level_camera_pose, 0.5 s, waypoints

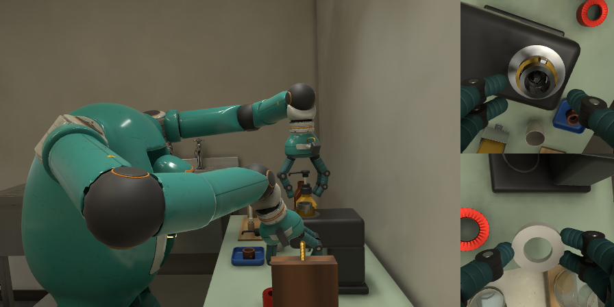R 136 336 712, 41 86 31, 91 -39 -14, 39, tips 0 -29 145, 12 28 147, -12 27 147. L 176 210 854, 0 100 -1, -99 0 -17, 53, tips 0 36 145, 12 -34 146, -12 -35 147. Base. Camera 460, -1 12 99, 100 6 0
R534584428541586531591461486039t500500500i500500500m500500500 L544553463500600499401500483053t500500500i500500500m500500500 B500500500

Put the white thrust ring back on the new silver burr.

R534584428541586531591461486024t500507498i500494499m500495499 L540545472510599496411507455054m500499500
